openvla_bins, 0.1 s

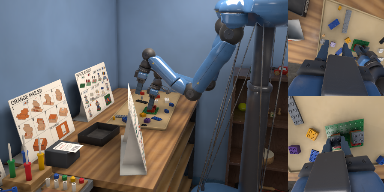R 41 64 2088, -25 91 32, 20 -28 94, 30. L -31 -32 1875, -26 88 40, 17 -36 92, 44. Base. Camera 706, 0 -96 -28

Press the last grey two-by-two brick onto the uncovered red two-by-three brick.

128 127 128 128 128 128 117 128 128 128 128 128 128 119 128 128 128
